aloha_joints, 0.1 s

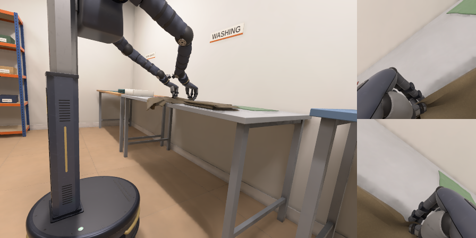R joints 66 8 -107 58 19 -47 99, 679 -17 838, 21 5 -98, 98 -7 21, 0, tips 13 36 124, 21 50 126, 5 52 126, -13 48 122, -28 49 109. L joints 66 31 -103 64 21 -25 83, 696 194 839, 20 -9 -97, -97 8 -21, 0, tips 18 -37 125, 22 -52 126, 5 -51 125, -13 -47 122, -27 -49 110. Torso joints 795. Base. Camera -192 -926 879, 63 76 -16, 77 -63 8
[1.146, 0.542, -1.792, 1.110, 0.359, -0.432, 1.446, 0.00, 0.018, -0.037, 0.125, 0.022, -0.052, 0.126, 0.005, -0.051, 0.125, -0.013, -0.047, 0.122, -0.027, -0.049, 0.110, 1.156, 0.133, -1.860, 1.011, 0.339, -0.828, 1.725, 0.00, 0.013, 0.036, 0.124, 0.021, 0.050, 0.126, 0.005, 0.052, 0.126, -0.013, 0.048, 0.122, -0.028, 0.049, 0.109, 0.795, 0.000, 0.000, 0.000]

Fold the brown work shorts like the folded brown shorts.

[1.144, 0.540, -1.790, 1.106, 0.355, -0.431, 1.447, 0.00, 0.019, -0.068, 0.110, 0.018, -0.030, 0.116, 0.005, -0.043, 0.121, -0.013, -0.047, 0.122, -0.027, -0.049, 0.110, 1.155, 0.131, -1.860, 1.006, 0.339, -0.826, 1.724, 0.00, 0.019, 0.068, 0.110, 0.019, 0.031, 0.116, 0.005, 0.041, 0.120, -0.013, 0.047, 0.122, -0.028, 0.049, 0.109, 0.795, 0.000, 0.000, 0.000]
